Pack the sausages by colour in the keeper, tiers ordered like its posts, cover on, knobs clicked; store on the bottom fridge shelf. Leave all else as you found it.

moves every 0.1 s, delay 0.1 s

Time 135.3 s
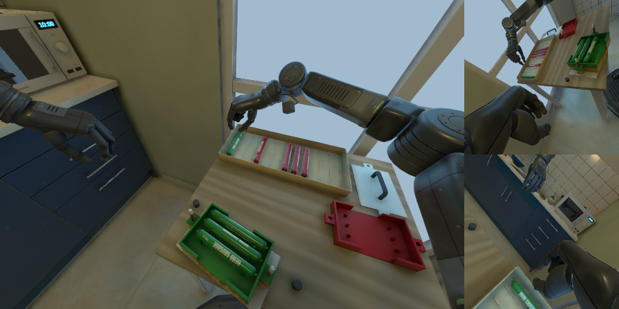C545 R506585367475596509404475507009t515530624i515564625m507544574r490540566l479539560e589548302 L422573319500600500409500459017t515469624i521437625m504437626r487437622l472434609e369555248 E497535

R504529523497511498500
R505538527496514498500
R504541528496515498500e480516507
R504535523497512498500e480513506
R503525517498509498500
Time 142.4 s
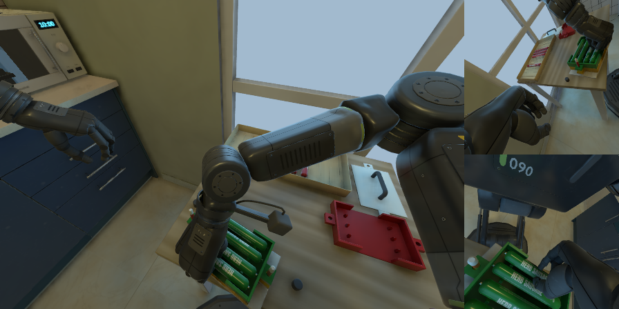C545 R493605274511599513446517417005t515533624i516562625m507545563r490542556l478542551e572536305 L422573319500600500409500459017t515469624i521437625m504437626r487437622l472434609e369555249 E497535

R501499499
Re498496499
hold
hold
Rt501509498i501489497
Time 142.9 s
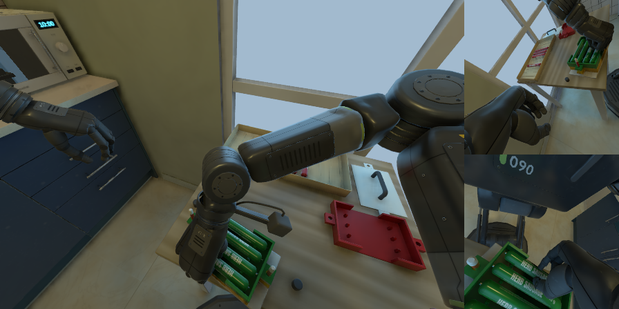C545 R493605274511599513446517417005t515533624i516562625m507545563r490542556l478542551e572535305 L422573319500600500409500459017t515469624i521437625m504437626r487437622l472434609e369555249 E497535

Rt500503499i500496499
Rt500499500i500501500
Rt500499500i500501500
Rt500498500i500502500
hold
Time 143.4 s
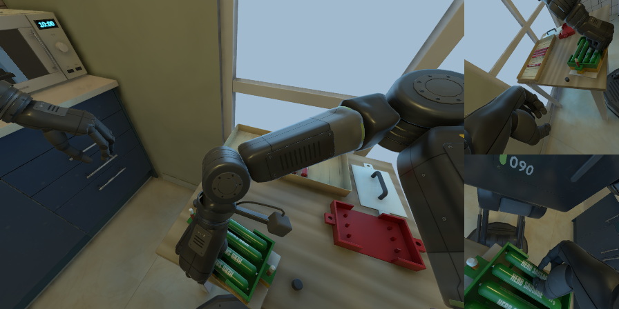C545 R493605274511599513446517417007t515532624i515564625m507545563r490542556l478542551e572535305 L422573319500600500409500459017t515469624i521437625m504437626r487437622l472434609e369555249 E497535

hold
Ri500499500
Rt500498500
hold
R501498500t500497500
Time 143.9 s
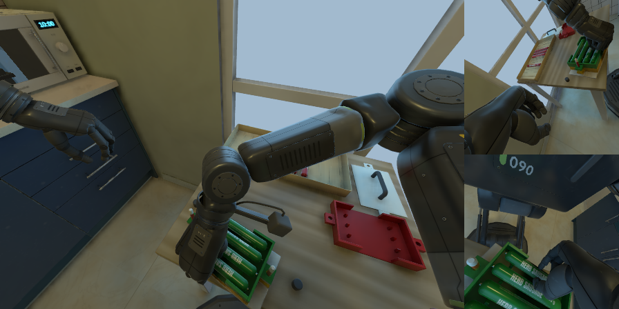C545 R493605274511599513446517417008t515532624i515564625m507545563r490542556l478542551e572535305 L422573319500600500409500459017t515469624i521437625m504437626r487437622l472434609e369555249 E497535

R503492501500501500500
R506484502500502501500
R515481506500506501500m500500501r500500501l500500501
R524481512501511501500t500499501i500501500m500498504r500499502l501498503
R533486517501516501500m500499503r500498506l501497504e546493483
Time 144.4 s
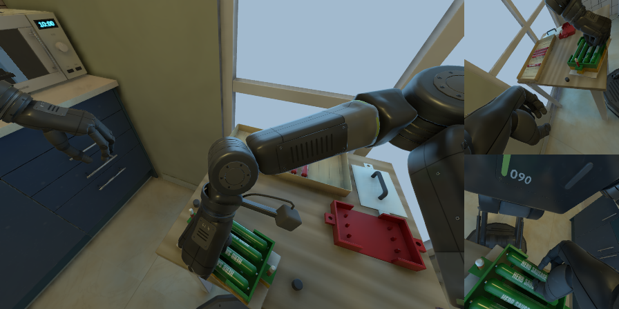C545 R496600275510599513443516420010t515529624i515564625m507545563r490542557l478542551e577533303 L422573319500600500409500459017t515469624i521437625m504437626r487437622l472434609e369555249 E497535

R539491521500518501500m499499507r500500504l500499504e551496477
R540493521500518502500r500500503l500499502
R541492522501519502500m500500503r500500502l500500502
R541492522501519501500m500500502r500500502
R540493521500519501500m500500502r500500502l501500502e539506467
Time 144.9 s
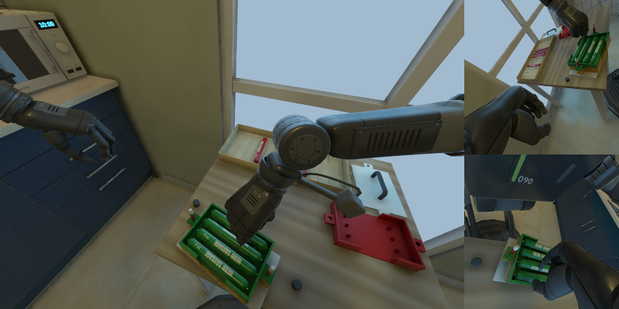C545 R514595285511599510421515440011t515528625i515566626m506543571r490541562l478540556e605533290 L422573319500600500409500459017t515469624i521437625m504437626r487437622l472434609e369555249 E497535

R541493522500519501500r500500502
R541493522501519501500m500500502r500500502l500500502 L503499499
R540493522501519501500l500500502 L512500499500502499500
R540492522501519501500r500499501 L524500500500504498500
R540493522501519501500m500501501r500499501 L537501501500506498500
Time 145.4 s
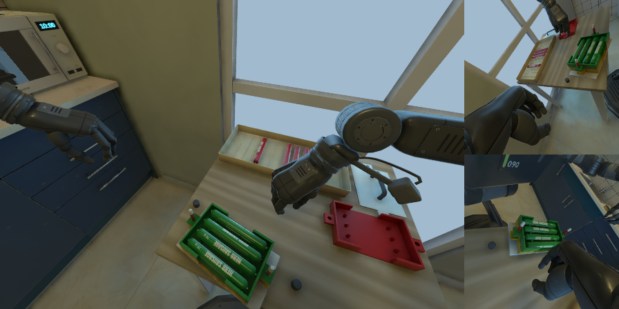C545 R538591299511599507404512476011t515528625i515566626m506543573r490541565l478539559e624539271 L424573320500600500408500460017t515469624i521437625m504437626r487437622l472434609e369555250 E497535

R540493522501519501500e516508471 L546501500501507497500
R541492522501519501500 L552501500501508496500
R540492521501519501500 L553501500500508496500
R540493522500519501500 L554502500500508496500e517501530
R540492522500519501500 L553503500500508496500e519500530
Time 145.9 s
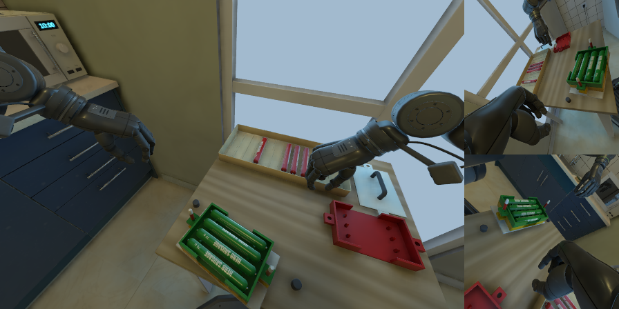C545 R559588311510599504401510512011t515528625i515566626m506544574r490540566l479539560e633545255 L448574320506600500404506473017t515469624i521437625m504437626r487437622l472434609e375557263 E497535

R540492522501519501500 L553502500501508496500
R539492522501519501500 L552501500501509496500
R539492521501519501500 L552502500500509495500
R539492521501519501500 L552502501500508495500e530503529
R539492521501518501500 L552502500501508496500e532501527
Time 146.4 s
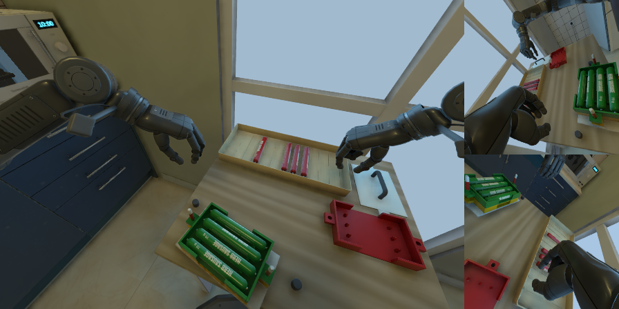C545 R581583323508600501412506546011t515528625i515566626m506544574r490540566l479539560e636549247 L478575320513599498401513489017t515469624i521437625m504437626r487437622l472434609e388558280 E497535

R539492521501519501500 L552502500501508496500e535503527
R539493521501519501500 L551503500501508496500e537505525
R539492522501519501500 L552503500501508495500e540505524
R538491522501519501500 L552501501501508495500e542504521
R538492521501519501500 L550502500500508496500e544505519
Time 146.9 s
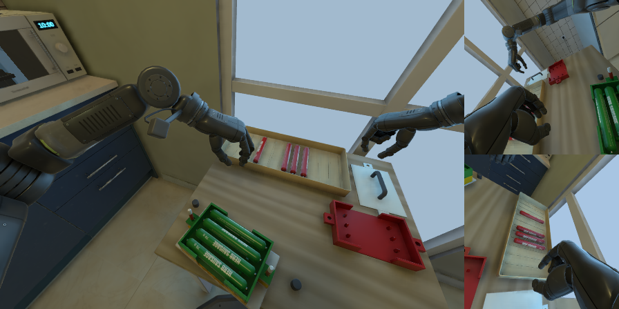C545 R601581334505600500431504572011t515528625i515566626m506544574r490540566l479539560e636549246 L504577321519598497402519503017t515469624i521437625m504437626r487437622l472434609e408559294 E497535

R539491521501519501500 L552501500500508496500e547504516
R539492521501519501500 L552502500501508496500e548505513
R538492521501519501500 L551502500501508495500e549504510
R538493521501519500500 L547502500501508496500
R538492521501519500500 L539501500501506497500
